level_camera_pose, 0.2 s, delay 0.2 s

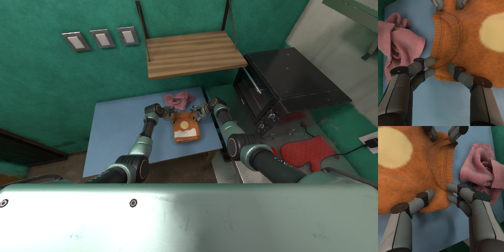R 28 743 516, -56 78 27, -14 -41 90, 21, tips 0 -20 146, 12 18 147, -12 19 147. L -97 742 508, 38 82 43, 14 41 -90, 22, tips 0 20 145, 12 -18 146, -12 -19 146. Base. Head 0 60. Camera 805, 0 87 50, 100 0 0
R507686379444578527486459590021t500500500i500500500m500500500 L476686377538582543514541410022t500500500i500500500m500500500 B500500500 E500500

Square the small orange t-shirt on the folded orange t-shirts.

R507684379444578526486460591023 L476684377538582543514540410022t500499499i500501500m500501500
